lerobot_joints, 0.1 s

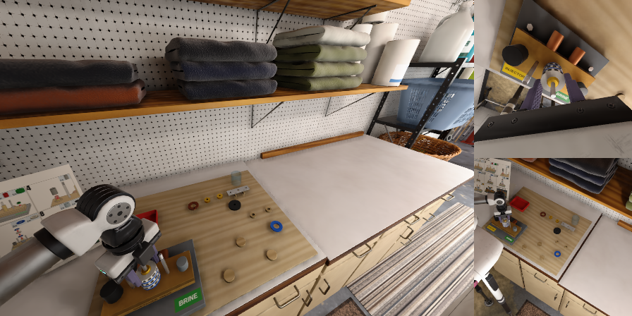R joints -91 101 71 138 68 94 85, 524 98 116, 0 0 -100, 71 -70 0, 44. Torso joints 674. Base. Camera 253 -35 556, 79 -33 -51, -39 -92 0
{"j1.pos": -91.0, "j2.pos": 101.3, "j3.pos": 71.0, "j4.pos": 138.1, "j5.pos": 68.1, "j6.pos": 93.7, "j7.pos": 84.8, "grip.pos": 40, "t1.pos": 674.2, "forward.pos": 0.0, "left.pos": 0.0, "turn_left.pos": 0.0}

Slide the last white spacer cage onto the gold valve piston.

{"j1.pos": -91.0, "j2.pos": 101.2, "j3.pos": 71.1, "j4.pos": 138.1, "j5.pos": 68.3, "j6.pos": 93.7, "j7.pos": 84.7, "grip.pos": 49, "t1.pos": 674.0, "forward.pos": -0.1, "left.pos": 0.0, "turn_left.pos": 0.0}
